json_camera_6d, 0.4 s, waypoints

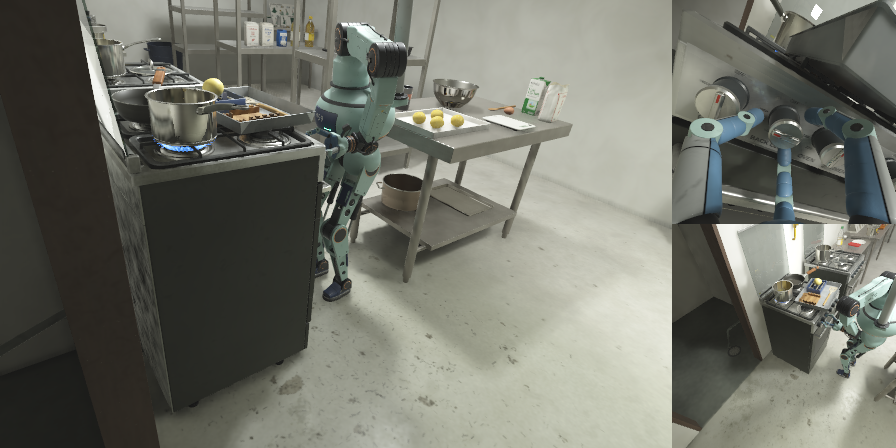R -92 -259 1405, -82 19 -55, -57 -45 69, 54, tips 0 -35 146, 30 18 147, -30 18 147. Base. Camera 1314, 10 -87 -49
{"arm": {"position": [-0.092, -0.259, 1.405], "rotation": [0.118, -0.875, -0.470, -0.567, -0.448, 0.691], "gripper": 0.054, "thumb": [0.000, -0.035, 0.146], "index": [0.030, 0.018, 0.147], "middle": [-0.030, 0.018, 0.147]}, "base": [0.000, 0.000, 0.000]}

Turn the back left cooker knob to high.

{"arm": {"position": [-0.082, -0.262, 1.410], "rotation": [0.118, -0.875, -0.470, -0.567, -0.448, 0.691], "gripper": 0.054, "thumb": [0.000, -0.035, 0.147], "index": [0.030, 0.017, 0.147], "middle": [-0.030, 0.018, 0.147]}, "base": [0.000, 0.000, 0.000]}
